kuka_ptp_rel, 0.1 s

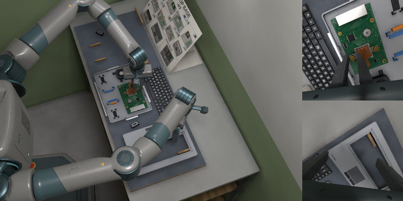R joints 90 -3 -91 47 -90 89 -104, 746 51 970, 0 0 -100, -45 -89 0, 128. L joints 105 48 -126 105 94 -64 143, 585 316 887, 0 0 -100, -100 0 0, 21. Torso joints 721. Base. Camera 525 -632 2510, 6 47 -88, 99 -11 1

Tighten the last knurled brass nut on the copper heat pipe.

L: GRIP(0.0)
